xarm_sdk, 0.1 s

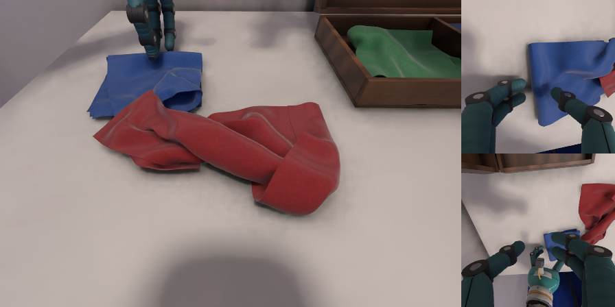R 553 -52 199, 2 17 -98, -100 4 -1, 37, tips 0 -28 145, 12 26 146, -12 27 146. L 531 111 32, -21 0 -98, -98 2 21, 34, tips 0 26 146, 12 -25 146, -12 -25 147. Base. Head 0 49. Camera 186 0 173, 66 0 -75, 0 -100 0
right.set_servo_cartesian([552.7, -52.5, 199.4, -179.6, 10.0, -92.5])
right.set_gripper_position(248)
right.move_thumb(0.0, -27.5, 145.0)
right.move_index(11.5, 26.2, 146.4)
right.move_middle(-11.5, 26.5, 146.1)
left.set_servo_cartesian([530.9, 111.4, 31.8, 168.0, 0.1, -91.1])
left.set_gripper_position(232)
left.move_thumb(0.0, 26.5, 145.7)
left.move_index(11.5, -25.0, 146.4)
left.move_middle(-11.5, -25.2, 146.8)
base.move(0.0, 0.0, 0.0)
head.move(0.1, 48.7)

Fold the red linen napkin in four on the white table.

right.set_servo_cartesian([542.8, -53.6, 193.4, -179.5, 9.5, -94.0])
right.set_gripper_position(250)
right.move_thumb(0.0, -28.0, 145.3)
right.move_index(11.5, 26.1, 146.5)
right.move_middle(-11.5, 26.6, 146.1)
left.set_servo_cartesian([530.1, 114.0, 46.7, 169.5, -1.9, -90.6])
left.set_gripper_position(233)
left.move_index(11.5, -25.7, 146.4)
left.move_middle(-11.5, -25.4, 146.9)
base.move(-0.1, 0.0, 0.0)
